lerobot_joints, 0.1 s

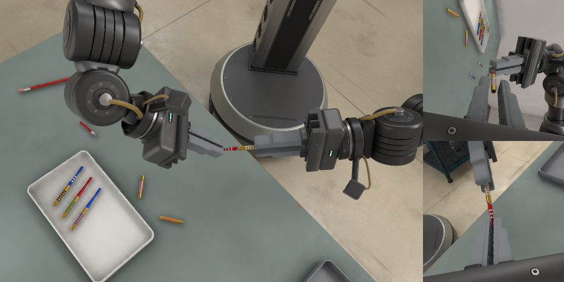R joints 112 44 -128 62 -25 72 -126, 649 -326 128, 4 83 -56, 99 3 11, 3. L joints 101 -11 -134 50 31 23 -158, 645 -249 141, 7 -97 -25, -19 -26 95, 14. Torso joints 566. Camera 875 -381 636, -42 9 -90, -4 99 11
{"right_j1.pos": 111.8, "right_j2.pos": 44.3, "right_j3.pos": -127.8, "right_j4.pos": 61.6, "right_j5.pos": -25.1, "right_j6.pos": 71.8, "right_j7.pos": -126.3, "right_grip.pos": 3, "left_j1.pos": 100.6, "left_j2.pos": -10.8, "left_j3.pos": -134.2, "left_j4.pos": 50.5, "left_j5.pos": 30.8, "left_j6.pos": 23.2, "left_j7.pos": -158.5, "left_grip.pos": 13, "t1.pos": 565.9}

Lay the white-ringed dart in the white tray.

{"right_j1.pos": 111.7, "right_j2.pos": 44.3, "right_j3.pos": -127.7, "right_j4.pos": 61.6, "right_j5.pos": -25.1, "right_j6.pos": 71.8, "right_j7.pos": -126.3, "right_grip.pos": 0, "left_j1.pos": 100.5, "left_j2.pos": -10.6, "left_j3.pos": -133.8, "left_j4.pos": 50.7, "left_j5.pos": 30.6, "left_j6.pos": 23.2, "left_j7.pos": -157.7, "left_grip.pos": 19, "t1.pos": 565.9}
